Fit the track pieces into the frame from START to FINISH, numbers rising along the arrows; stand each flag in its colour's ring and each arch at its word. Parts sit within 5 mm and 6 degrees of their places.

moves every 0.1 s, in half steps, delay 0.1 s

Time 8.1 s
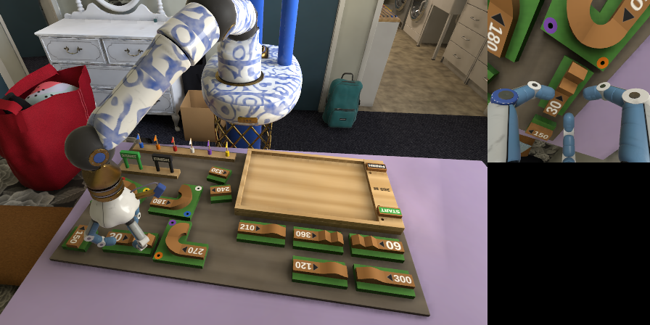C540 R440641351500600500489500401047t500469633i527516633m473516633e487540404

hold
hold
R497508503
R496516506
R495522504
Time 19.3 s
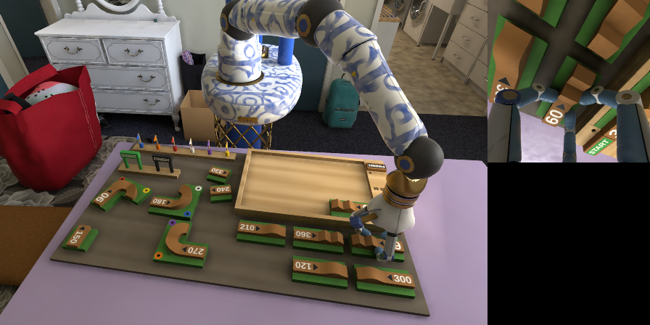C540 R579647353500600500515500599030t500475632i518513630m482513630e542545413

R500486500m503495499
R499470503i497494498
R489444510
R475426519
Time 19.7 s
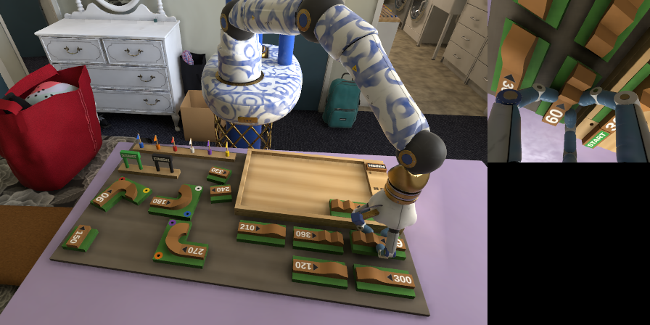C540 R579643353500600500515500599028t500475632i516513631m484513631e542543414

R454432538
R434452555e469400535
R414474572
R401490583t500508496i498493498m501494498
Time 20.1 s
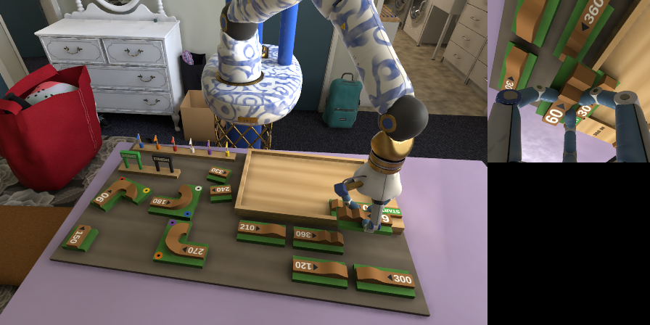C540 R569631362501600499514500599028t500475632i516513631m484512631e536524419

R400498581
R410502573
R434510555
R454520538
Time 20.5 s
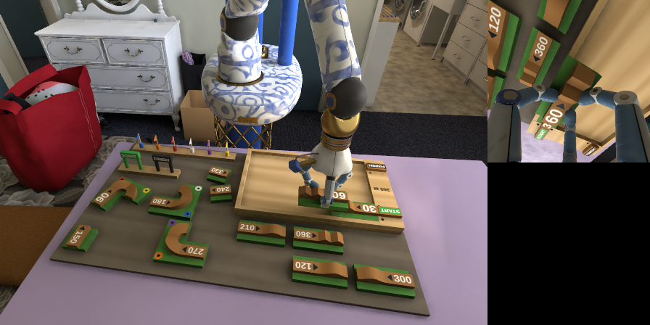C540 R549631377501600499515501599028t500475632i516513631m484512631e526508426

R477526520
R492524507
R498514501
hold
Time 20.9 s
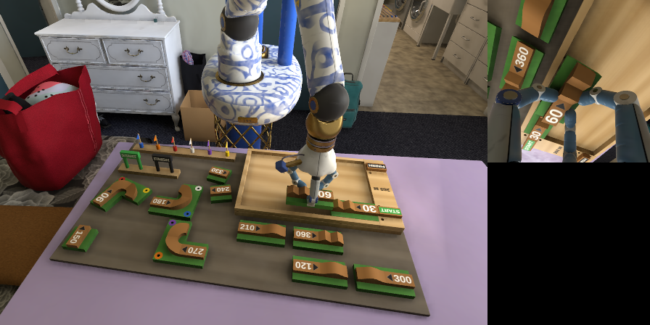C540 R545636381500600500514500599028t500475632i516513631m484512631e524508426

hold
Ri499492498m500494499
R500500500
R500502500504500499500
R500504500505498496500
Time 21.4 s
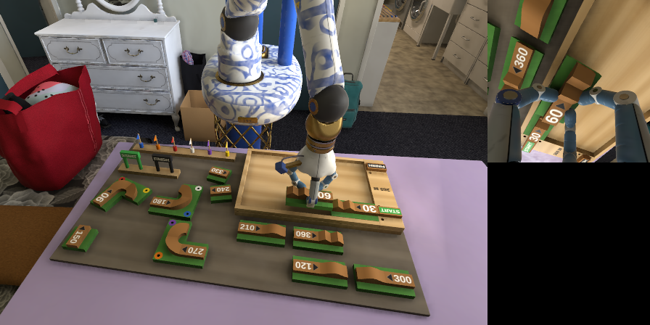C540 R545636381500600500514500599028t500475633i516512631m484512631e524508425

R499508498
R498512501
R501512502
R501510502
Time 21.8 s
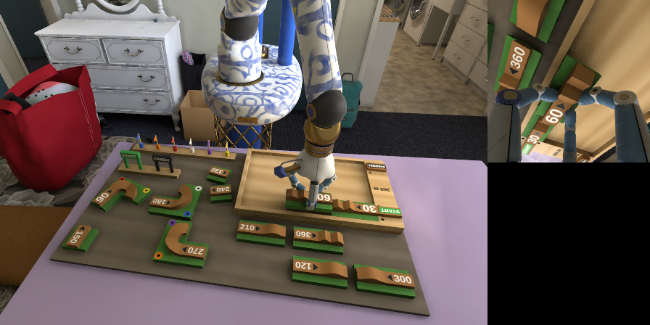C540 R545638381502600503513497599028t500475633i516512631m484512631e523510423

R500510500i500492497m499493499
R500512500
R500512500
R501510497
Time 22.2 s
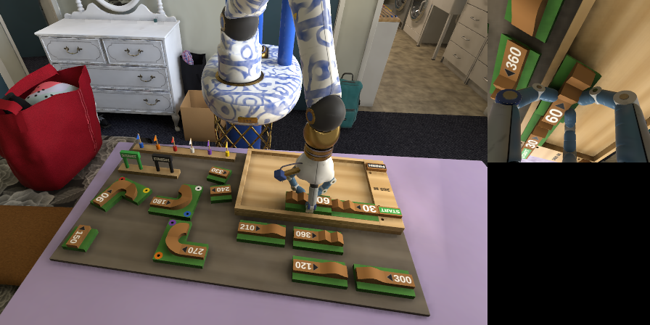C540 R545641381502600503514497599028t500474633i516512631m484512631e523511422

R503508497
R503508497
R502506499
R500504500
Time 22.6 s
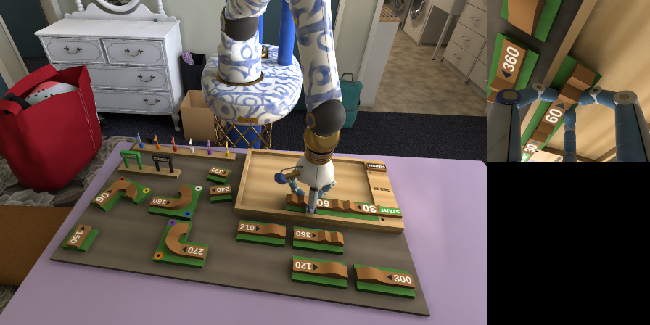C540 R545642380502600503514497599028t500474633i517512631m484512631e524513421

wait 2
Rt500508496i499496499m500497500
R500498500t500503499i500498500m499498500
Rt500499500i501500500m499500500
Rt500498500i501500500m499500500
Rt500498500i502501500m498501500
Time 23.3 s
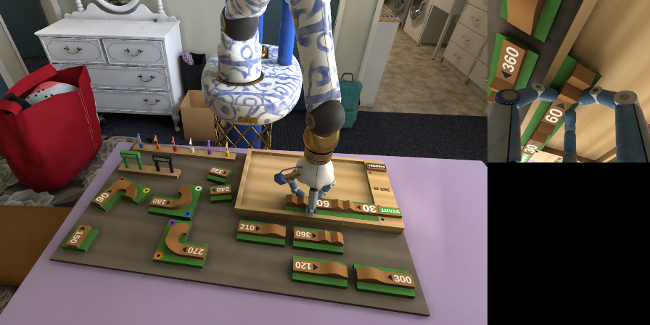C540 R545643380502600502514497599030t500473633i517513632m484512631e524513421

R499496498t500498500i503501500m497501500e508498504
R499484498t500495500i506503500m494503500
R500470500i509503500m492503501
R496454501502504499500t500498499i509503500
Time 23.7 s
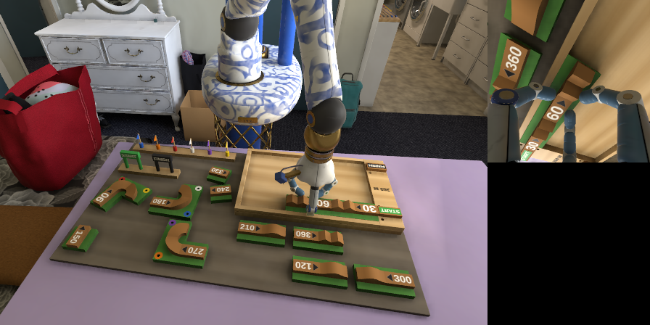C540 R545640380502600502514497599038t500469633i521515632m480514631e524512422

R490446501502512499500t500501500i503499501m497500502
R480458502500528500500t500500501i499498501m500498501
R468478506501542502500t500502501i494496499m504496499
R456492508501560502500t500503500i498499500m500499500
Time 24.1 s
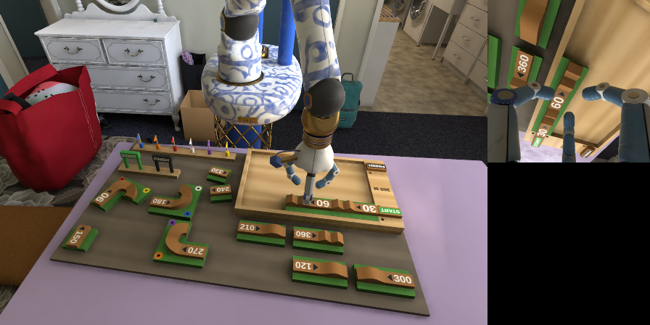C540 R542632380503600502527497596044t500468633i526515632m476514633e522506426

R446498509500572500500t500502498i498499499m503499499
R442500508500580500500t500502499i501501501m498501501e495488510
R440500509500582500500e499490509
R440500509501582502500e498492507
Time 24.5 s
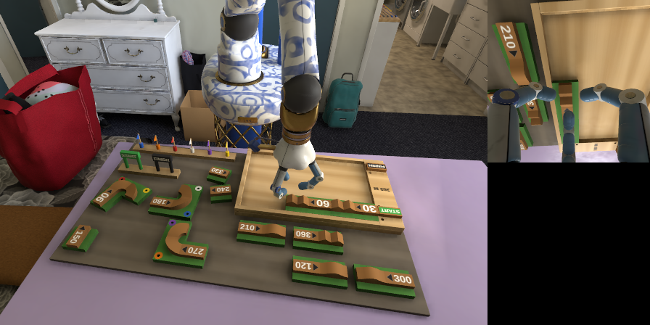C540 R531631382503600501572497570039t500471632i523514632m477513632e520503429

R438500510501582502500e496494506
R438498510500582500500e496496506
R438498510500582500500
R440500509503580501500
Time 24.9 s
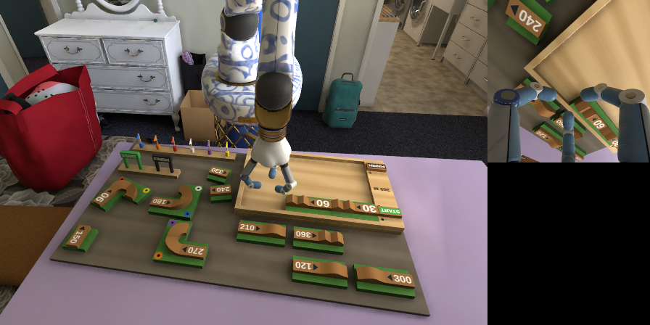C540 R518631384503600499599497517040t500472632i524514633m476514633e519501430

R440500509503582501500
R440500511500582500500
R440500509500582500500
R438500510501582502500
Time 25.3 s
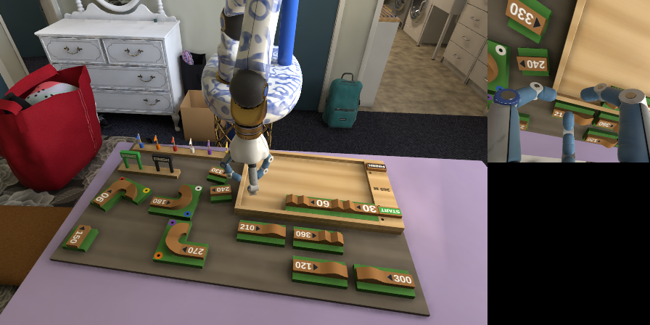C540 R506631385502600498591497459040t500472632i524514633m476514633e517501430

R438500510501582502500e504508492
R440500509500582500500e504508492
R440500509500582500500
R438500510503582501500
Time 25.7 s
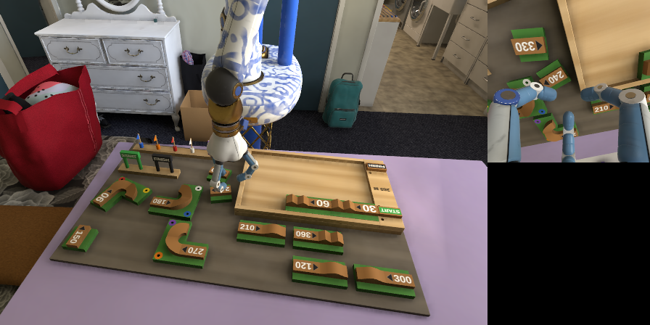C540 R493631387501600498552498414040t500472632i524514633m476514633e517502429

R440500509503582501500
R440500509500582500500
R440500509500580500500e496516482
R440498509500580500500e500518481
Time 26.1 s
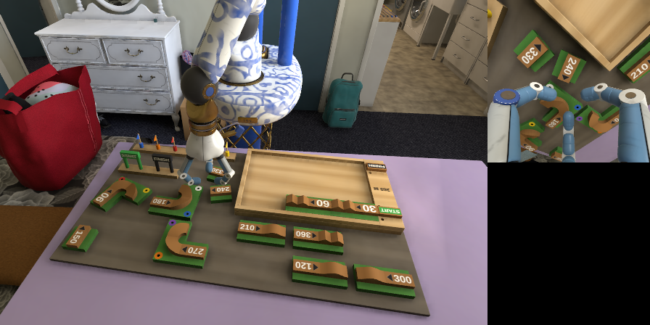C540 R480631389500600499495499400040t500472632i524514633m476514633e516505426

R440500509500582500500
R438500510500584500500
R438500510501582502500
R440500509501582502500
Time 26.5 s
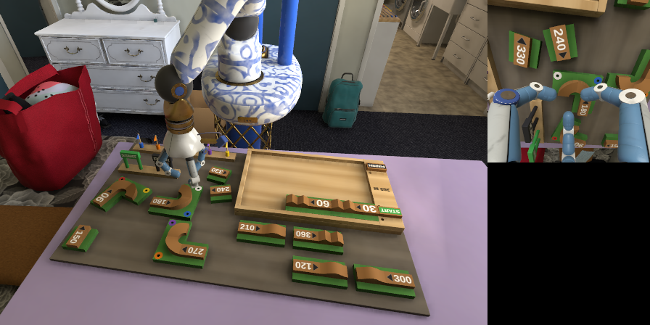C540 R467631390500600500439500421040t500472632i524514633m476514633e514509421

R440500509500582500500e490530476
R440500509500582500500
R440500509500582500500
R439500512500582500500
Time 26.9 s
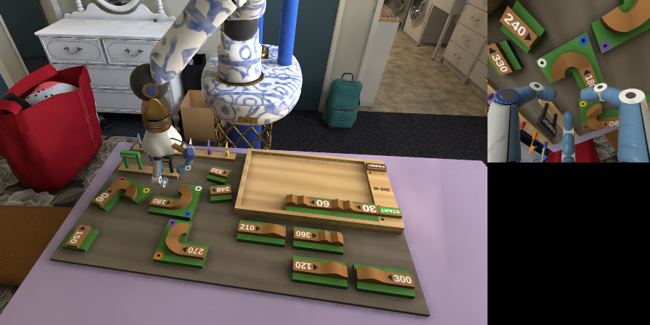C540 R455631392500600501405500468040t500472632i524514633m476514633e512515416

R438498510498582501500
R440498509498582501500e478532478
R440500509500582500500
R440500509500582500500
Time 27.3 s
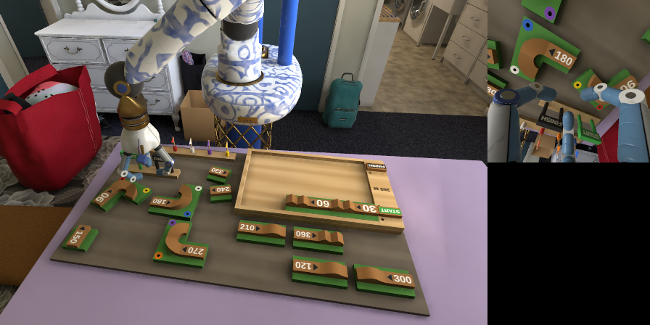C540 R442631393500600501404500527040t500472632i524514633m476514633e507521412

R439502511501582502500
R439506512499582503500e467536483
R440514509498580501500e463542483
R447530507498570501500
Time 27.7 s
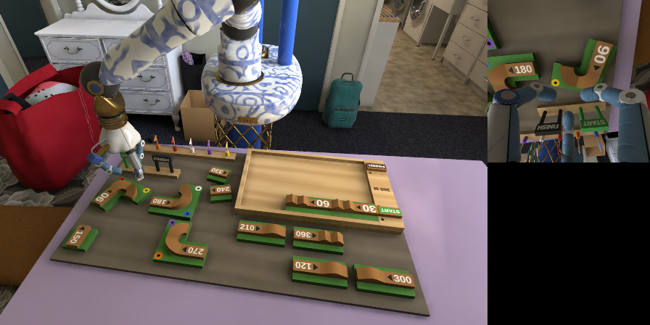C540 R430632395500600501435500576040t500472632i524514633m476514633e500528408

R456542508500560500500
R470540505501542502500
R482528504499526503500
R492514502
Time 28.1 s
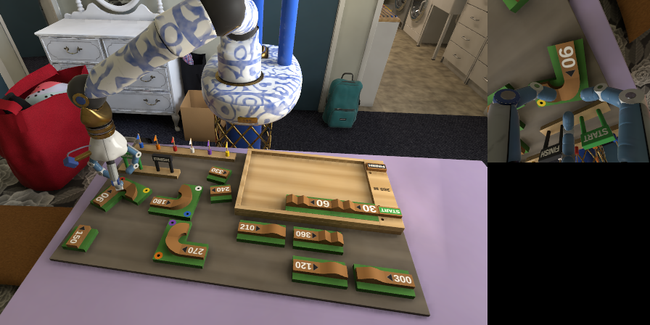C540 R421640396500600501469499595040t500472632i524514633m476514633e492537405

hold
R500500500500500500500
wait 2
R499508498
R499516498
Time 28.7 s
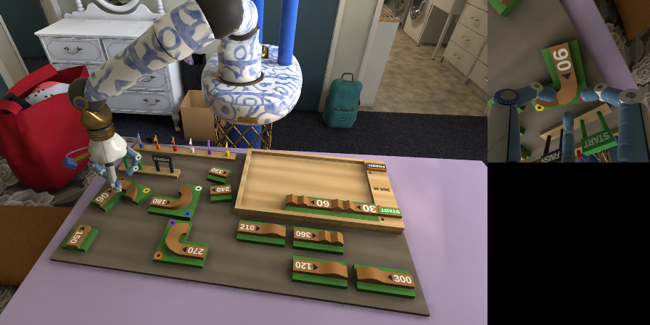C540 R421641397500600501472499596040t500472632i524514633m476514633e491538404

R499520498
R500522500
R501518502
R501514502t500503500i498498500m503499500
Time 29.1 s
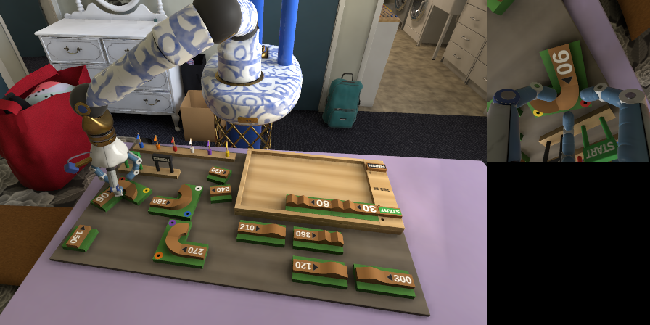C540 R421645396500600501472499596040t500472632i524514633m476514633e490541404

R500508500t500509500i493496500m508496500
R500506500t500512500i490494500m511494500
Rt500508501i493496500m507496500
R500500500t500499498i498498497m502498497
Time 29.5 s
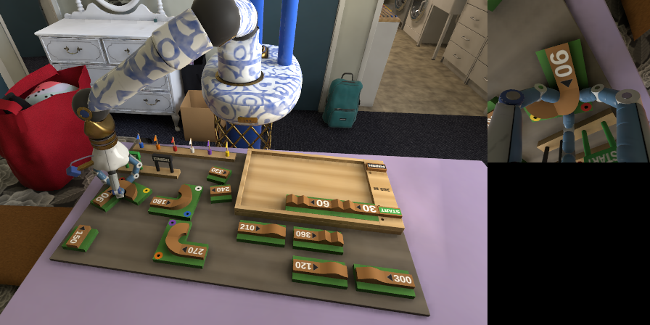C540 R421647396500600501472499596030t500478633i520512633m480512634e489542404

Rt500502495i494495493m506495493
Rt500505493i490493490m510493490
Rt500507495i492494493m508494493
Rt500510496i491493495m509493495
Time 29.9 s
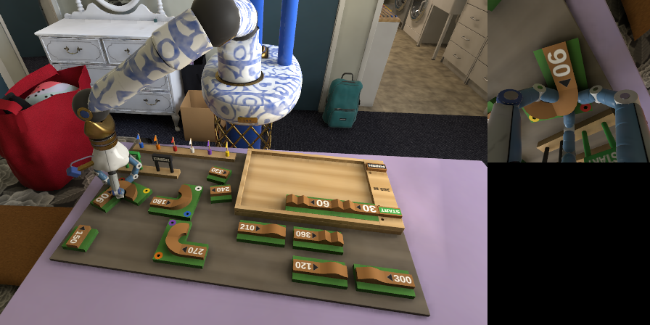C540 R421647396500600501472499596028t500476632i518511631m482511631e489542404

R500496500
R502488499e506496500
R506474500500498500500t500510495m509492494e513486502
R520452498500488500500e527468506
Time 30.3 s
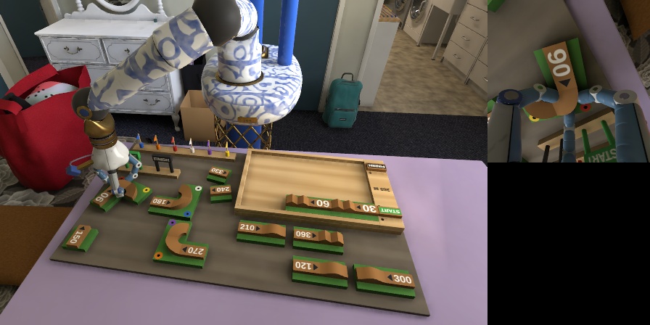C540 R421646396500600501471499596028t500476632i518511632m483511632e490541404

R538434494500476500500e544450511
R564436490500460500500e562444516
R586452487500448500500e574444520
R606472483500436500500i491492494m508491494e584450525
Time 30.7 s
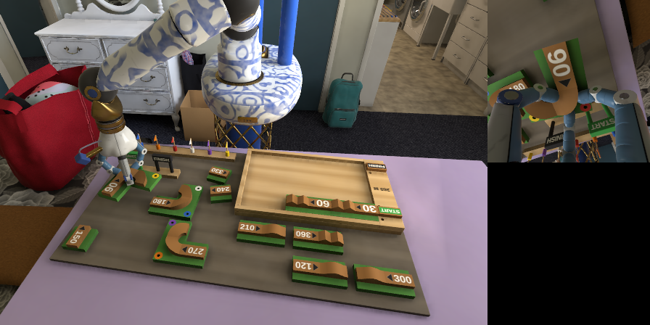C540 R431634395500600500452500588028t500476632i518511632m483511632e498532406

R620488482501428497500
R626498480501424497500
R624500481502422499500
R625500483502422499500i492491494m508491494e576470539
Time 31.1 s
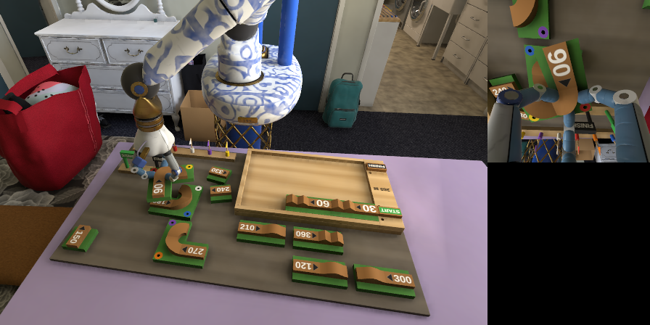C540 R455631392500600500415500552028t500476633i518511632m483511632e515522412

R627500482502424499500e572474542
R626500480499424498500e565474544
R624498481499424498500
R622498481502426499500
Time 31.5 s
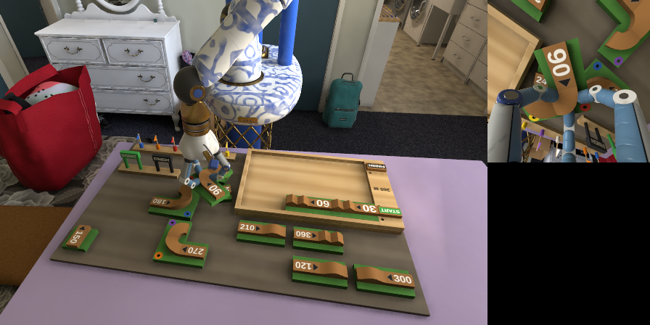C540 R481631388500600500400500499028t500476633i518511632m483511632e530516421

R618500483502428499500i493491494m507490494
R603508486499438498500
R582516488499450498500e528504516
R558520490499464498500
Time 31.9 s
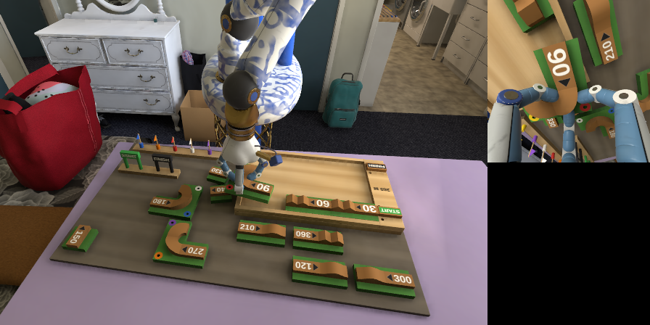C540 R504632385500600500412500452028t500476633i518511632m483511632e540512430

R535520493499478498500
R516512497
R504504501500498500500
R500498500500500500500
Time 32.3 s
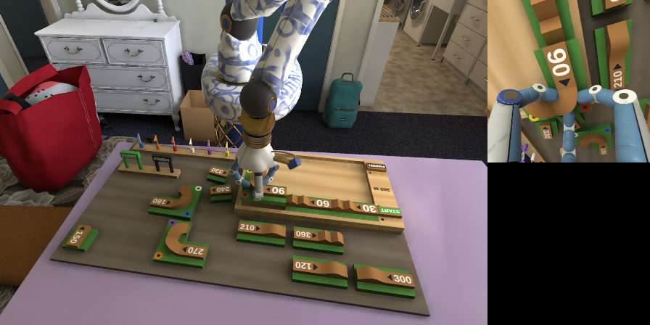C540 R511636384500600500420500441028t500475633i518511632m483511632e543514430

Rt500511494i494491495m506490495
hold
R499504503501500497500
R499508504
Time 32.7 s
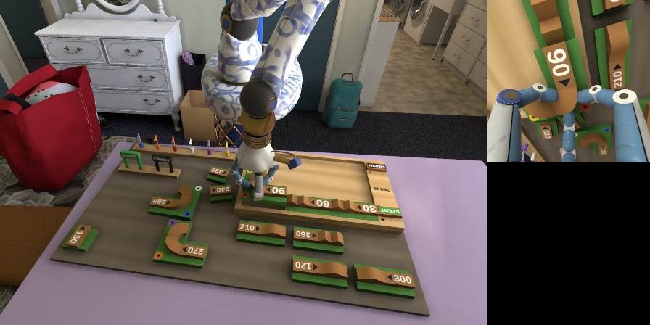C540 R511636384500600500420500440028t500475633i518510632m483510633e543514430

R499510503501500497500
R500510500
R500510500
R500510500
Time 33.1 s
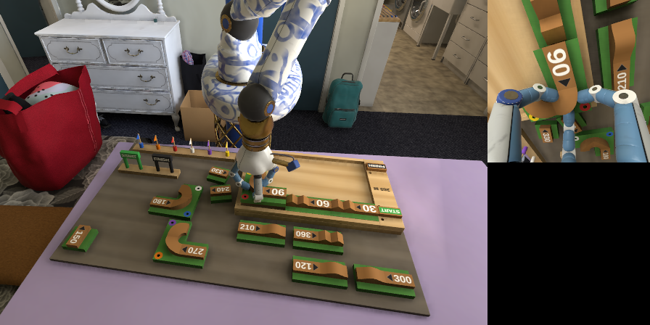C540 R511638385502600501420502440028t500475633i518510632m483510633e542515429

R500510500
R500512500t500511493i495491495m505490494
R500512500
R497510499
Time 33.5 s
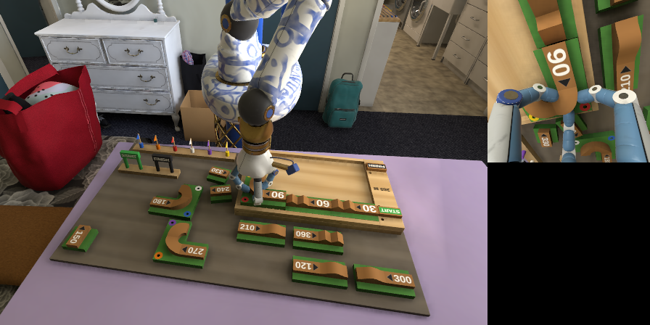C540 R511641385501600501420502440028t500475633i518510632m483510633e542517427

R495508497
R497508499
R500506500
hold
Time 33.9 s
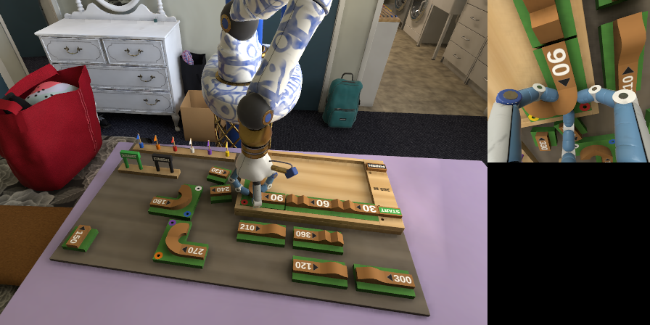C540 R510643384502600501420502440028t500475633i518510632m483510633e541518426

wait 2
Rt500506497i498495498m503495498
Rt500499500i499500500m501500500
Ri501500500m499500500
R500498500t500498500i502501500m498501500
Rt500498500i503501500m497501500
R500494500t500497500i503502500m497502500
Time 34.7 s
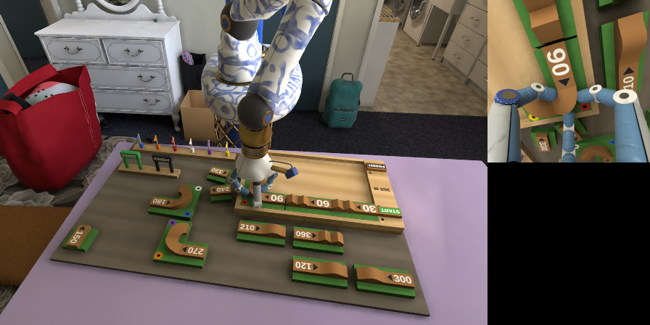C540 R510643384502600501420502440031t500473633i519511633m482511633e541518426

R498484501t500497500i505503500m495503500
R500474500t500500499i503502500m497502500
R503458495500498500500t500497500i506503500m494503500
R508450487500494500500t500498500
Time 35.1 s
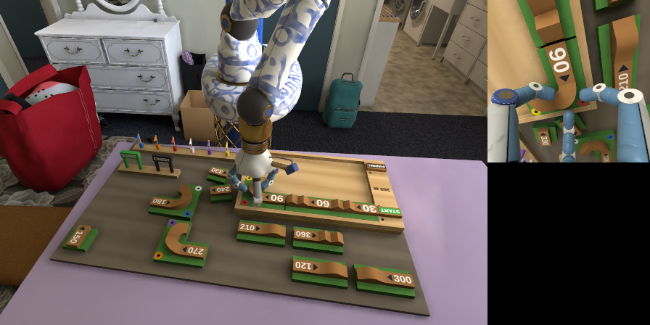C540 R510639384502600501420502440039t500471633i523513633m477513633e541516427

R521460468500486500500t500498500i503502500e513496513
R535478447500476500500m498501500
R549492423501466502500
R558498408501458502500
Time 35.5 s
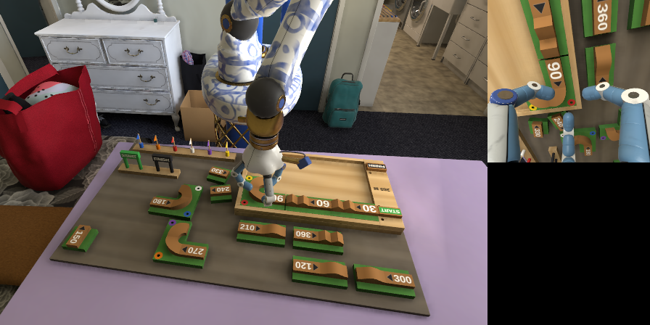C540 R516632376501600501428502431046t500469633i527515633m473515633e543515430

R565500397498454501500
R570502391497452499500e500562460
R569506389497452499500e496574455
R569514394497454499500
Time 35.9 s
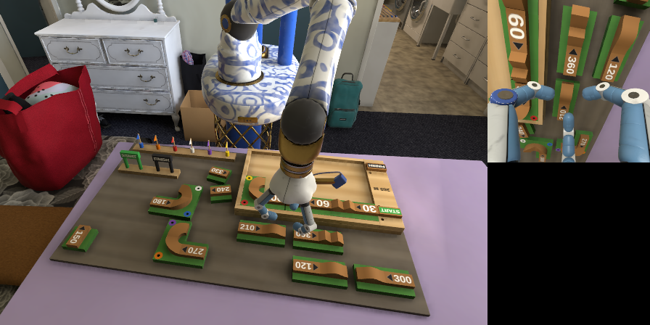C540 R530632355500600502455502411046t500469632i527515633m473515633e545526423

R560528407497458499500
R549540423497466499500
R533538447497476499500
R521530468497484497500
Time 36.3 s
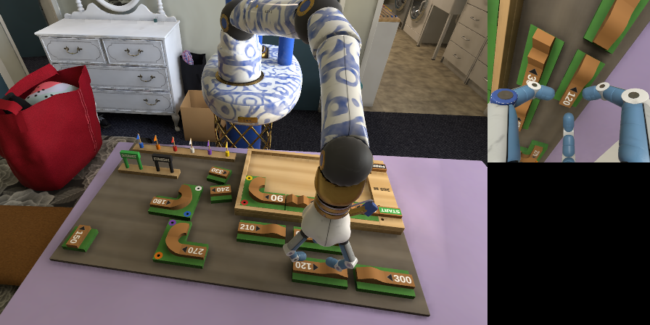C540 R542638337499600502480502402046t500469632i527515633m473515633e541544413

R510516484
hold
hold
hold
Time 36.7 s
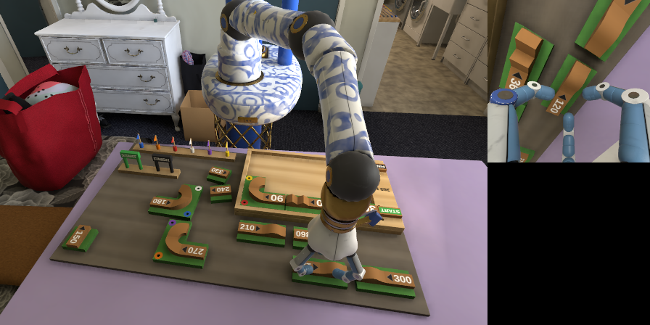C540 R544641334500600501485501401046t500469632i527515633m473515633e538551410

R499506498
R499514496
R499520498
R498522501
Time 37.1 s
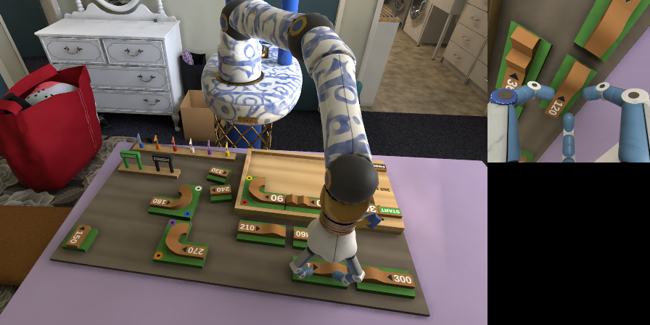C540 R544643334500600501485501401046t500469632i527515633m473515633e537552410

R500520500
R499514498t500502500i497499500m503499500
R500508500t500507500i493496500m508496500
R500506500t500511500i490494500m511494500
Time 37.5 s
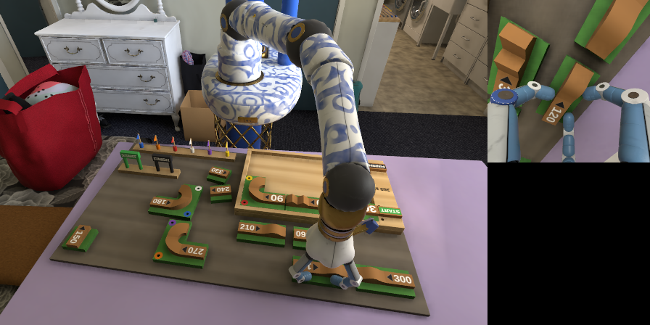C540 R544646334500600501485501401044t500470633i526515633m474515633e537555409

Rt500511500i491495500
Rt500499500i495497500m500500499
Rt500500498i499498498m501497498
Rt500503497i497495496m505495496
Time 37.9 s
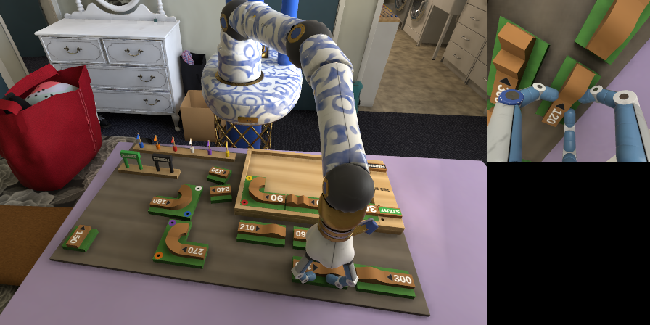C540 R544647334500600501485501401032t500474634i518512634m481513633e537556409

Rt500508496i494494495m508493495
Ri493494495m508494495
R500496500t500509496i493494496m507493496
R500488500i495494496m506493496
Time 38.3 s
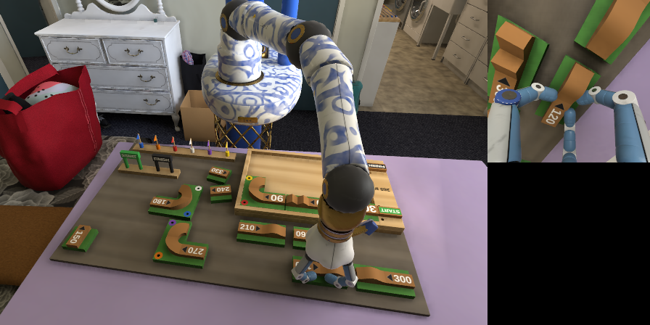C540 R544647334500600501485501401028t500473633i516511631m484511632e537556409

R499474504
R496452514i495493496
R494434527
R491430549e534412541
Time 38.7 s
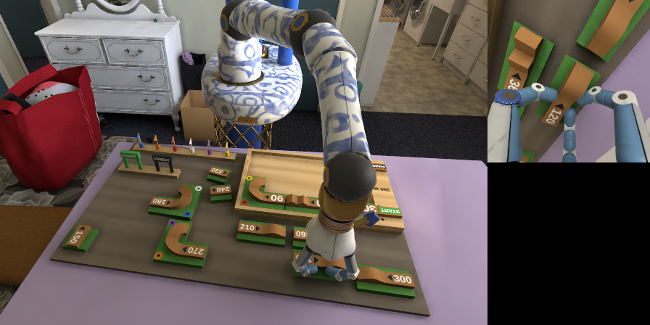C540 R543640335501600500485500401028t500474633i516511632m484511632e538551410

R487440571i496493496m505492495
R485460595
R479480612
R480494620
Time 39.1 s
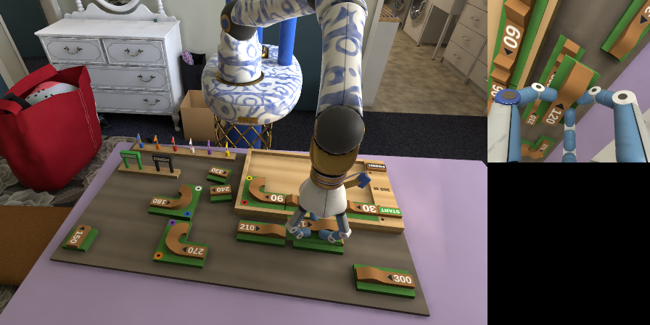C540 R540630351501600500485500401028t500474633i516511632m484511632e545531421

R479498623e515428565
R478500621e510436562
R479504616i497492497m504491496e503444554
R482518600e498460539
